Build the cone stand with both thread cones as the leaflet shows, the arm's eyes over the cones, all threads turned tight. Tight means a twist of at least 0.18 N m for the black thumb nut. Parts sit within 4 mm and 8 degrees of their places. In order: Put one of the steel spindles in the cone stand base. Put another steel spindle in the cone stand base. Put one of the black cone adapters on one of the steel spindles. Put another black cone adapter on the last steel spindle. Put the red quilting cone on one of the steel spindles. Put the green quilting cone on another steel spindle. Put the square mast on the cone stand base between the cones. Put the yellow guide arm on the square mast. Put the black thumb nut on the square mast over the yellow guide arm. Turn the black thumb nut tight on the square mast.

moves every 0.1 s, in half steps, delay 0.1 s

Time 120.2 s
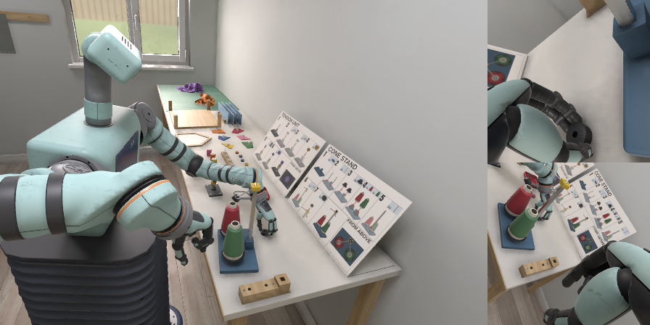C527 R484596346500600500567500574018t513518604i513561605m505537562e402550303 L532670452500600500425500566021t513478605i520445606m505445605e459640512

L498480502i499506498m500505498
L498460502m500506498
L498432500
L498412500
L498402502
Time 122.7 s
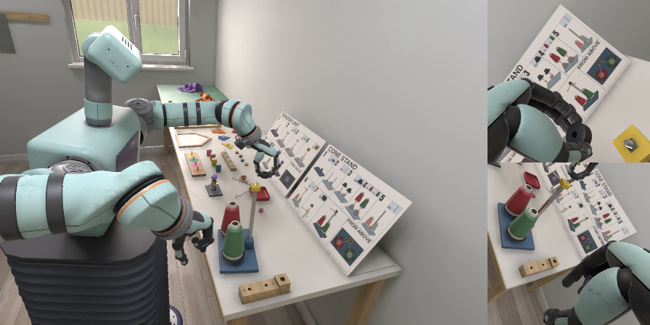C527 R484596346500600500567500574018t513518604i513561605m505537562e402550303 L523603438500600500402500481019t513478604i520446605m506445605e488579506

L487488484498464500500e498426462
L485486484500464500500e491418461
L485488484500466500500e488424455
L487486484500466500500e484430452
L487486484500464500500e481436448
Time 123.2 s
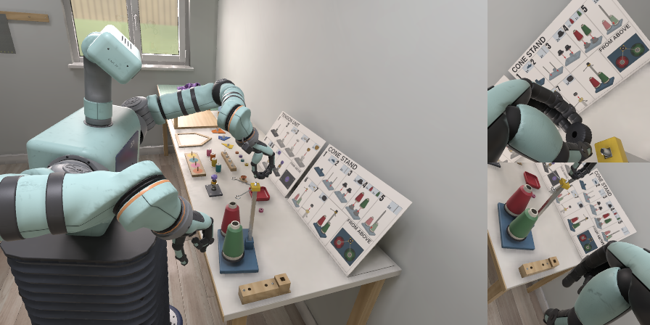C527 R484596346500600500567500574018t513518604i513561605m505537562e402549303 L520600433500600500416500445019t513478604i520446605m506445605e485554493

L485488484498464500500t502489498i499504499e477438445
L488488488498468500500e478452453
L490488491500476498500e481464461
L493492495500486500500e485474470
L496496499500494500500e493490485
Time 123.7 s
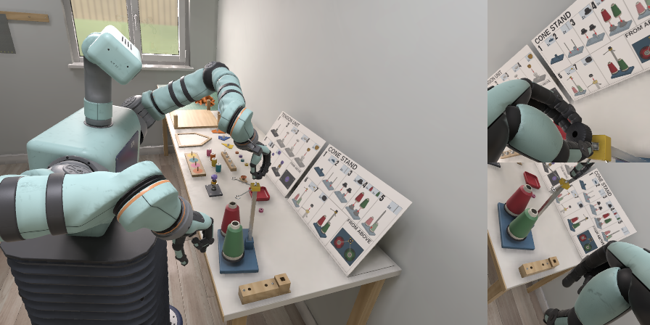C527 R484596346500600500567500574018t513518604i513561605m505537562e402550303 L517598429500600500433500426020t514478605i520446605m506445605e480543483

hold
hold
hold
hold
L492502503
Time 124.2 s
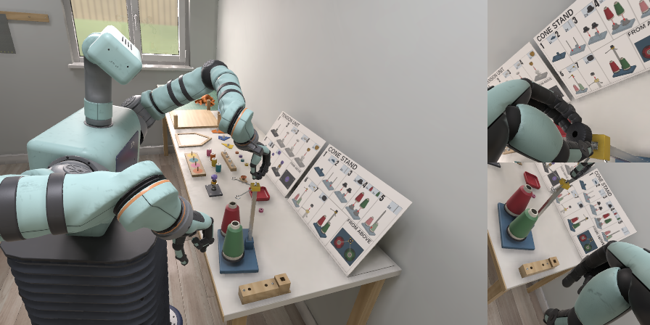C527 R484596346500600500567500574018t513518604i513561605m505537562e402550303 L517598429500600500434500425020t514478605i520446605m506445605e479541481

L490508504
L492512503e501502496
L496514503e501502494
L498512502e501502494
L498508502e499498494
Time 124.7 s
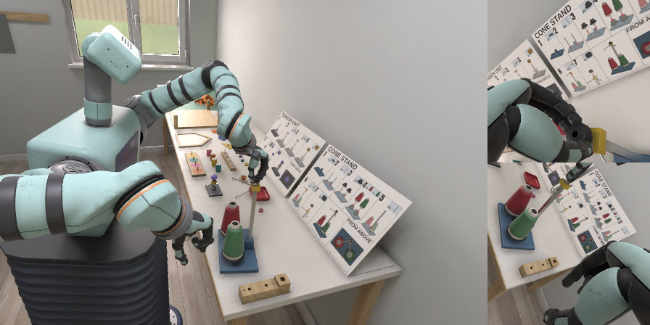C527 R484596346500600500567500574018t513518604i513561605m505537562e402550303 L516602429500600500434500425020t514478605i520446605m506445605e479541481

L496506503e497496494
L496504503e497496494
hold
L498498502t500489497i500505499m499505499
hold
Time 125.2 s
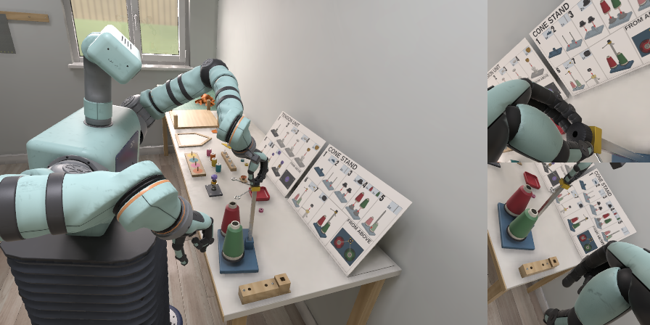C527 R484596346500600500567500574018t513518604i513561605m505537562e402550303 L516604429500600500434500425019t514477605i520445605m505445605e479540480

hold
L498496502500516500500t500492498i499504499m500504499e498496511
L498498502500538500500t500498499i500501499m500501499
L496498503500566500500t500501500i500499500m501500500
L494498503498588500500i500501500
L497498505498598500500i500501500
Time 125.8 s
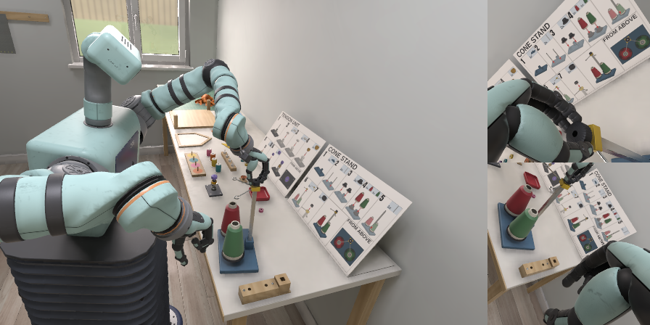C527 R484596346500600501567500574018t513518604i513561605m505537562e402550303 L516604429500600500410500455022t514479605i520444606m505445606e481546493

Re504500499 L497498505500602500500e520594598
L497498505500602500500t499498500m499500500
L499498504498602500500
L498498502498602500500
L498498502500602500500t500498500i499503500
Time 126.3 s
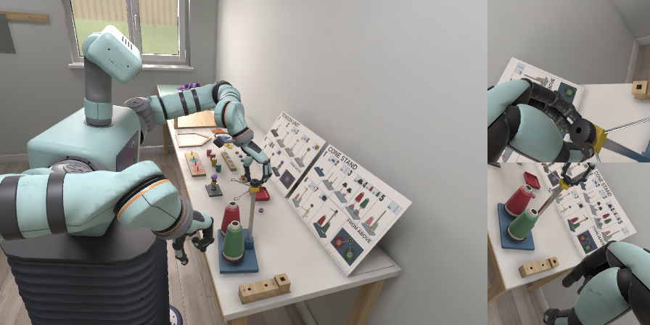C527 R484596346500600500567500574018t513518604i513561605m505537562e401550303 L516604429500600501413499549022t514478605i521443606m505445606e483569516

L499498504500602500500
L499498504498600500500i499504499
L498498502498602500500e512554476
L498498502500602500500i500504499
L498498502500602500500t500498499i500504499
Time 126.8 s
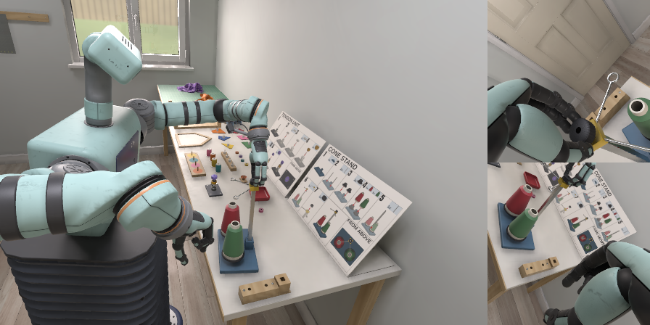C527 R484596346500600500567500574018t513518604i513561605m505537562e401550303 L517604430500600500492500600022t514478605i520444606m505445606e486583513

L498498500500594500500
L498498500500558500500i500504499
Lt500497499i500505499
L497496505500502498500
hold
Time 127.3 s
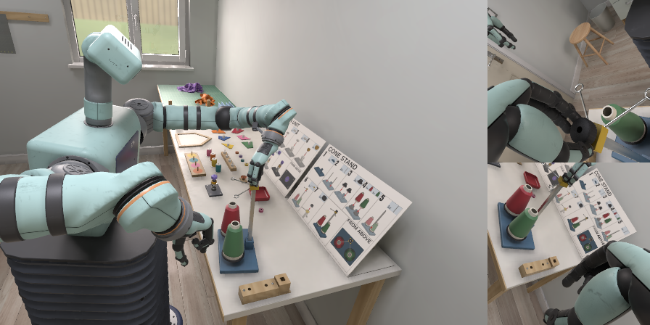C527 R484596346500600500567500574018t513518604i513561605m505537562e401550303 L517604429500600500546500589021t514478604i520445606m505445606e488584504

hold
Lt500501500i500501499m500497500
L496496503500496500500t500505500i500496499m500493500
L496496503500492500500t500506500i499495499
L496498503500482500500i499495499m501496499
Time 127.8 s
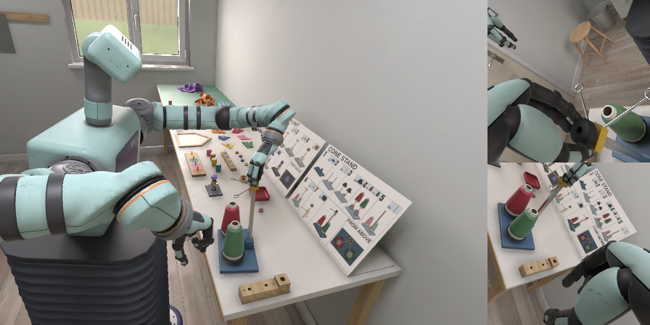C527 R484596346500600500567500574018t513518604i513561605m505537562e401550303 L517604430500600499544500590027t513481604i520442605m505440606e488584505

L496498503500448500500t500502500i500497500
L498498502500414500500
L496496503500400500500i500499501
L496496503498396500500e483470543
L496496503498396498500
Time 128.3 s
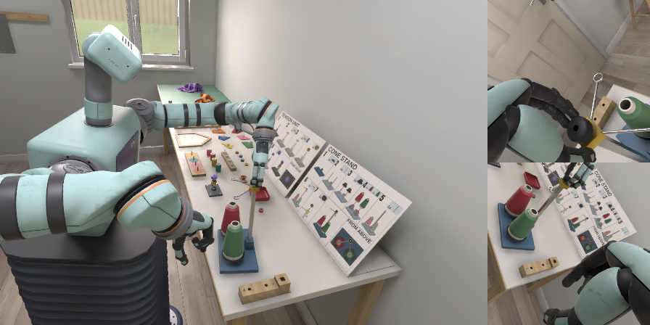C527 R484596346500600500567500574018t513518604i513561605m505537562e401550303 L517604430500600501478499597034t513484604i520438605m506438605e484579517

L498496500498396498500
L498496500498396500500
L496498501498396500500
L496496501500396500500
L498496500502396500500
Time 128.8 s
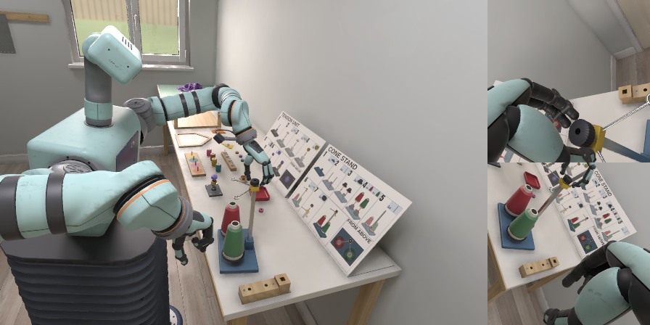C527 R484596346500600500567500574018t513518604i513561605m505537562e402550303 L516604430500600499410500543034t513484604i520438605m506438605e483564514

L498496500502394500500
L498496500502396498500
L498496502502396498500
L496496503502396500500e462432381
L494496503502394502500e445436367
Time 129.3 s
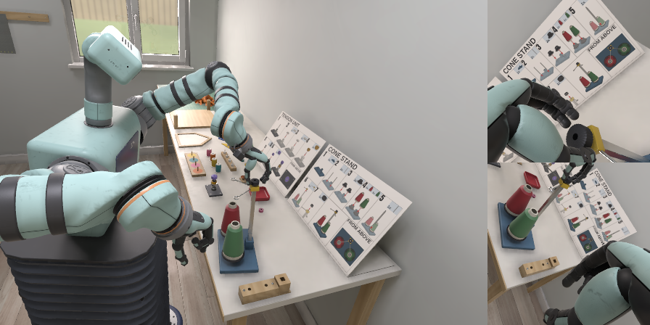C527 R484596346500600500567500574018t513518604i513561605m505537562e402550303 L517605430500600499421500438034t513484604i520438605m506438605e477538481

L496494503500402500500e439454368
L498492500500440498500
hold
L499496504
L499498504500500500500
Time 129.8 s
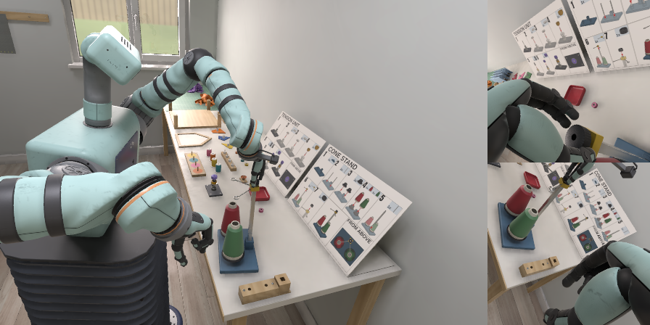C527 R484596345500600501567500574018t513518604i513561605m505537562e402550303 L516604429501600500468500405034t513484604i520438605m506438605e469532464

L496498501
hold
hold
hold
L494496503t500495500i500505500m500504500e497498492
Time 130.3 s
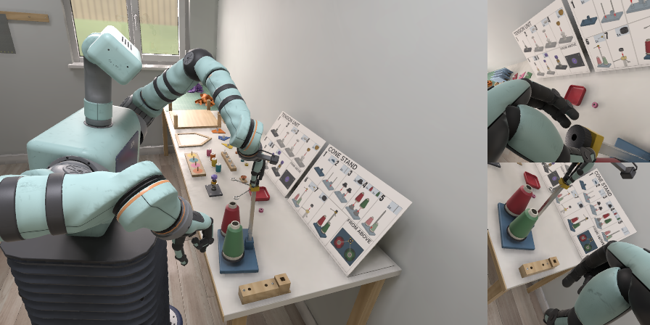C527 R484596346500600500567500574018t513518604i513561605m505537562e402550303 L516604429501600500468500405034t513484604i520438605m506438605e469532464

L492496501e495496493
L494496501500502500500t499495500i500506500m500504500e499500496
L496498501500504500500t499496500i500504500m500504500e502502500
L496498503500504500500t500498500i500502500m500501500e502502502
L498496502500512500500t500494499i500503499m500502500e503500508
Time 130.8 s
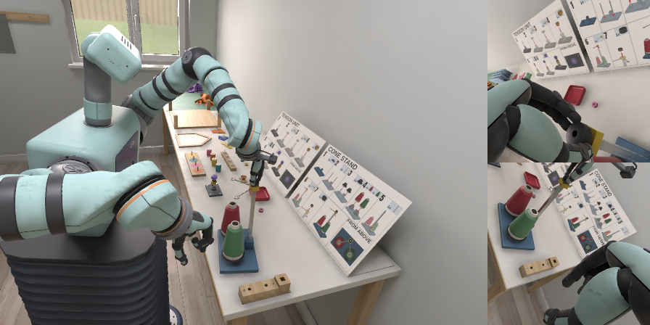C527 R484596346500600500567500574018t513518604i513561605m505537562e402550303 L516604429501600500466500406022t513478604i520444606m506443605e468531464

L498498502500548500500t500495499
L496498503500586500500i500503499m500502499
L497498505500602500500t500495499i500504499m500503499
L497498505500606500500t500494498
L498496502498606500500t500493498i499505499m500503499
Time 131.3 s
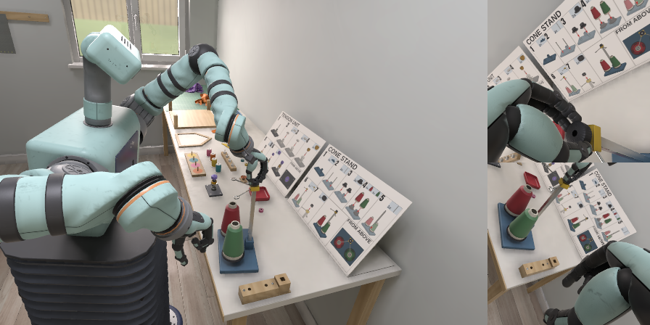C527 R484596346500600501567500574018t513518604i513561605m505537562e402550303 L516604429500600501415501447020t513477604i520445605m506444605e473532485

L498498500498604500500t500492498m499504499
L498498502500604500500t500491498i499506499
L496498503500606500500
L497498505498606500500t499490498m500504499
L499498504498604502500
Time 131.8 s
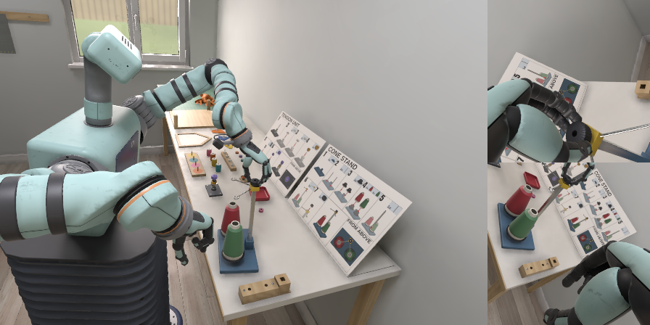C527 R484596346500600501567500574018t513518604i513561605m505537562e402550303 L515604429500600501406500535019t513477604i520445605m505444605e478546509

L501498504500604502500
L500498502498604500500t500492498
L498498500498606500500t500494498i499504499m500503499
L498498500498606502500t499495499m500502499
L498498500498606502500t499496499i499503499
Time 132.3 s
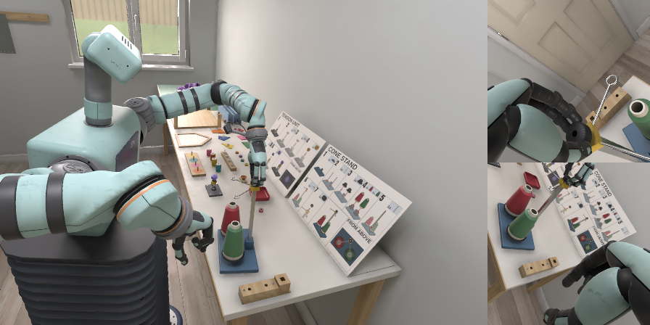C527 R484596346500600500567500574018t513518604i513561605m505537562e401550303 L516604429501600501480499598019t513477604i520445606m505444605e481566518

L498498500500598502500t499495499
L496498499500562502500t499494498
Lt500492498i500504499
Lt500491498i500505499m500503499
Lt500490498m500504499
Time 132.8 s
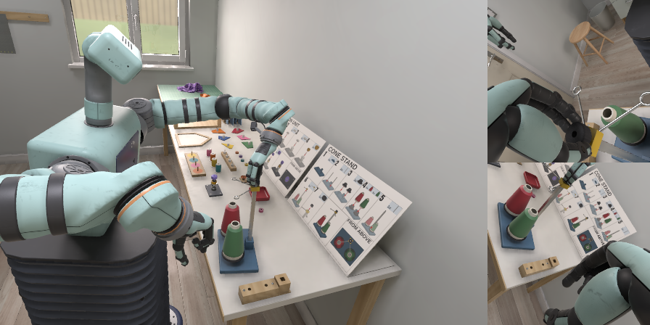C527 R484596346500600500567500574018t513518604i513561605m505537562e401550303 L516604429500600500546500589020t512477604i520445605m505444605e487573507

Li499506499
hold
Lt500495499i499503499m500502499
Lt500500499i500500499m500499500
L498498502500496500500t500501500i500499500
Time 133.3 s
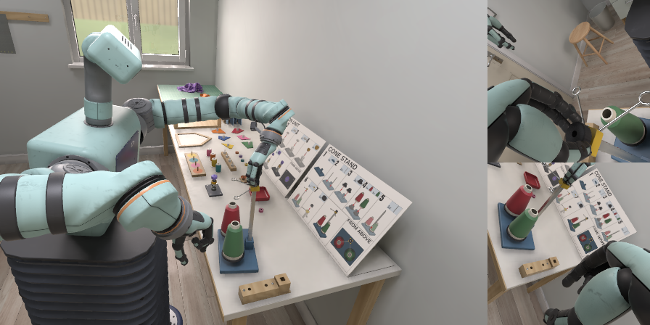C527 R484596346500600500567500574018t513518604i513561605m505537562e401550303 L516604429500600500545500589020t513477604i520445606m505444605e487573506

L498496502500490500500t500501500i500498500m500498500
L496496503500466500500t500502500i500498500m500498500
L496498503500428498500t500502500i500497500m500497500
L497496505498404498500t500504500i500494500m500495500
L497496505498398500500t500504500i500495500m500497500
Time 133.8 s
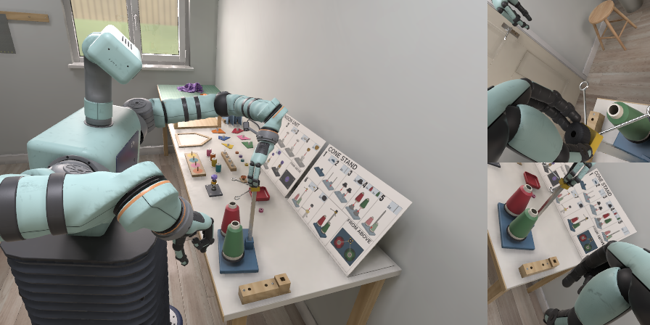C527 R484596346500600501567500574018t513518604i513561605m505537562e401550303 L516604429500600501517499599025t512480604i520442605m505441605e485572513

L496496503498396500500i500497500
L498496500498396498500
L498496500498396498500
L498496500500396500500
L498496500500396500500
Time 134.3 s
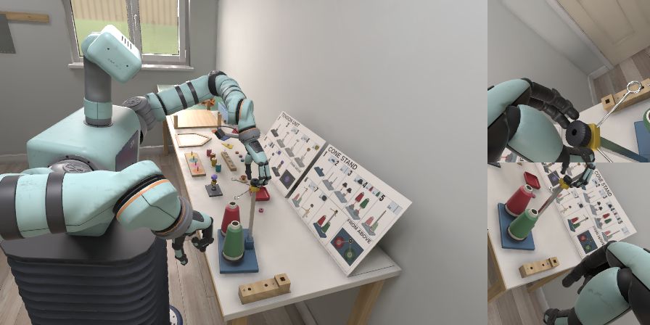C527 R484596346500600500567500574018t513518604i513561605m505537562e402550303 L515604429499600500420500560033t512483604i520438606m505438605e478549513

L498494500500394498500
L498494502502394498500
L498496502502396498500
L498496502502396498500
L498494502504394499500
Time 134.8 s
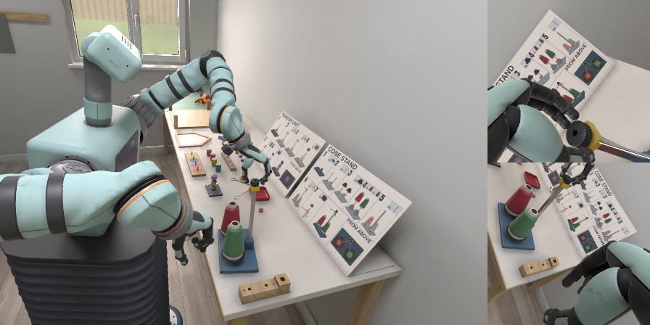C527 R484596346500600500567500574018t513518604i513561605m505537562e402550303 L516604429500600498407499464033t512483604i520438606m505438605e473532486

L498494502502394500500
L498494502502396500500
L498494500502420500500
L496496501502464500500
L496498503500492500500
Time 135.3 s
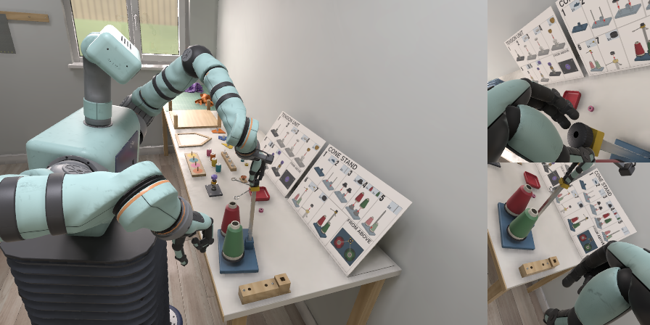C527 R484596346500600500567500574018t513518604i513561605m505537562e402550303 L516604429500600499464500407033t512483604i520438606m505438605e468530464

hold
hold
hold
hold
hold
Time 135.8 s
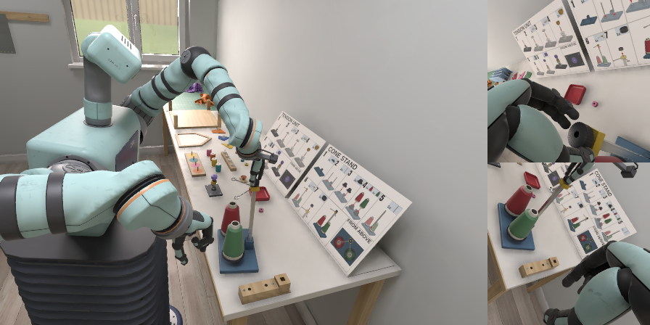C527 R484596346500600500567500574018t513518604i513561605m505537562e402550303 L516604429500600500467500405033t512483604i520438606m505438605e467531463

hold
hold
Lt500495500i500506500m500505500
hold
L498498502500502500500t500495500i500506500m500505500
Lt501500500i500501500m501500500
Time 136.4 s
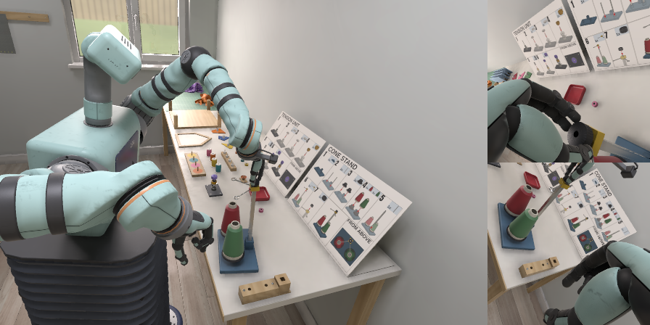C527 R484596346500600500567500574018t513518604i513561605m505537562e402550303 L516604429500600500467500406023t512479604i520443606m505443605e467531463

L496498503500504500500t501496499i500503499m500502499
L496498503500514500500t501492498i499505499m500503499
L498498502500548500500t501491498m500504499
L499498504500584500500t500494499
L497496505500602500500t499494499
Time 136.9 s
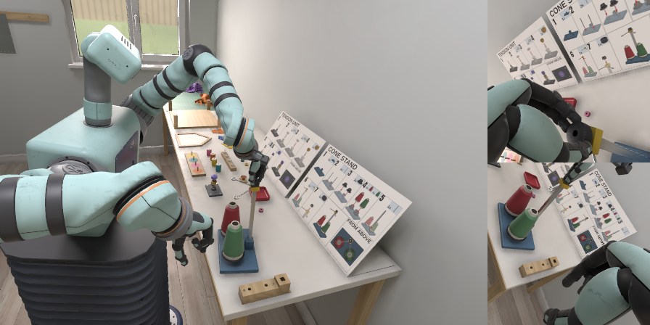C527 R484596346500600501567500574018t513518604i513561605m505537562e402550303 L516604429500600500443500418020t514477604i520444605m505445605e468530467

L496498503500606500500t499493498i500505498e531524614
L498498502498606500500t499491498i500506498m500503499
L498498502498604500500
L498498502498604500500m500504499
L496498503500606500500t500491498
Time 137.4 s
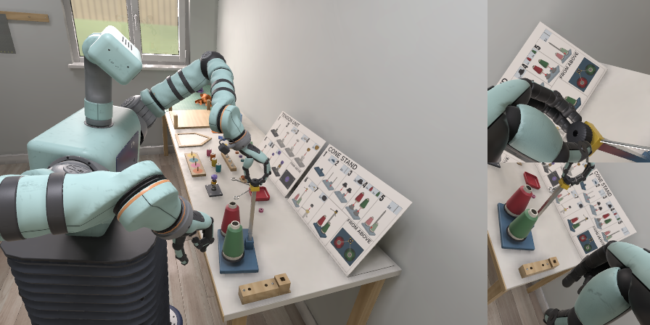C527 R484596346500600501567500574018t513518604i513561605m505537562e402550303 L516604429500600500400500505019t513477604i520445605m505445605e475537497

L496498503500606500500
L499498504498606500500
L501498504498604500500
L500498502498604500500
L500498500498604502500
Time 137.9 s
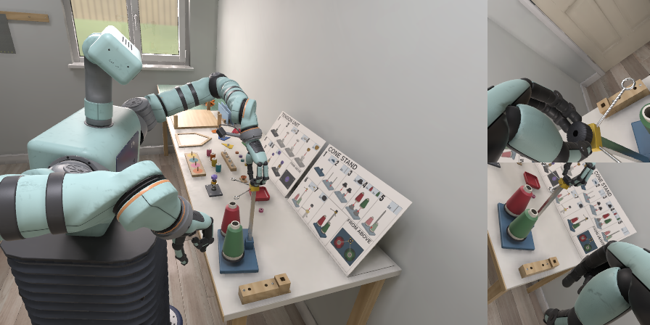C527 R484596346500600500567500574018t513518604i513561605m505537562e401550303 L516604429501600501461499592019t513477604i520445605m505445605e480561519

L498498500498606502500
L498498500498606502500
L498498500498598502500
L496498499498562502500
L496496499500522500500
